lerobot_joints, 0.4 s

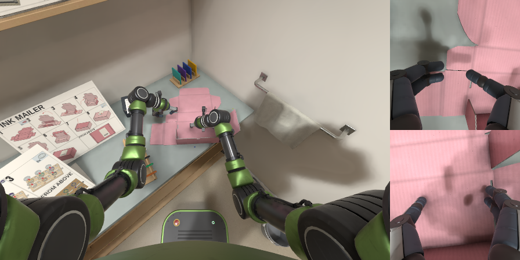R joints -14 12 90 33 -73 92, 613 -45 21, 42 -3 -91, 2 -100 4, 112, tips 0 -65 145, 12 64 146, -12 64 146. L joints 4 25 78 46 -88 89, 672 162 57, 26 -9 -96, 5 -99 11, 37, tips 0 28 129, 12 -26 131, -12 -26 131. Torso joints 629. Base. Head 0 58. Camera 98 -1 801, 53 0 -85, 0 -100 0
{"right_j1.pos": -14.3, "right_j2.pos": 11.7, "right_j3.pos": 90.4, "right_j4.pos": 33.2, "right_j5.pos": -73.1, "right_j6.pos": 92.4, "right_grip.pos": 89, "right_thumb_x.pos": 0.0, "right_thumb_y.pos": -65.1, "right_thumb_z.pos": 145.5, "right_index_x.pos": 11.5, "right_index_y.pos": 63.8, "right_index_z.pos": 146.4, "right_middle_x.pos": -11.5, "right_middle_y.pos": 64.1, "right_middle_z.pos": 146.4, "left_j1.pos": 3.5, "left_j2.pos": 24.6, "left_j3.pos": 78.0, "left_j4.pos": 46.3, "left_j5.pos": -88.1, "left_j6.pos": 89.3, "left_grip.pos": 29, "left_thumb_x.pos": 0.0, "left_thumb_y.pos": 27.5, "left_thumb_z.pos": 129.3, "left_index_x.pos": 11.5, "left_index_y.pos": -26.3, "left_index_z.pos": 130.7, "left_middle_x.pos": -11.5, "left_middle_y.pos": -26.3, "left_middle_z.pos": 130.6, "t1.pos": 628.9, "forward.pos": 0.0, "left.pos": 0.0, "turn_left.pos": 0.0, "pan.pos": -0.1, "tilt.pos": 58.0}

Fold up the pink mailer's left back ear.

{"right_j1.pos": -15.5, "right_j2.pos": 12.1, "right_j3.pos": 88.2, "right_j4.pos": 30.5, "right_j5.pos": -72.3, "right_j6.pos": 92.8, "right_grip.pos": 92, "right_thumb_x.pos": 0.0, "right_thumb_y.pos": -69.2, "right_thumb_z.pos": 144.8, "right_index_x.pos": 11.5, "right_index_y.pos": 63.6, "right_index_z.pos": 146.4, "right_middle_x.pos": -11.5, "right_middle_y.pos": 63.8, "right_middle_z.pos": 146.2, "left_j1.pos": 3.1, "left_j2.pos": 29.3, "left_j3.pos": 61.5, "left_j4.pos": 46.9, "left_j5.pos": -79.3, "left_j6.pos": 80.8, "left_grip.pos": 29, "left_thumb_x.pos": 0.0, "left_thumb_y.pos": 27.5, "left_thumb_z.pos": 129.4, "left_index_x.pos": 11.5, "left_index_y.pos": -26.5, "left_index_z.pos": 130.8, "left_middle_x.pos": -11.5, "left_middle_y.pos": -26.6, "left_middle_z.pos": 130.7, "t1.pos": 627.9, "forward.pos": 0.0, "left.pos": -0.1, "turn_left.pos": 0.0, "pan.pos": 0.0, "tilt.pos": 58.0}
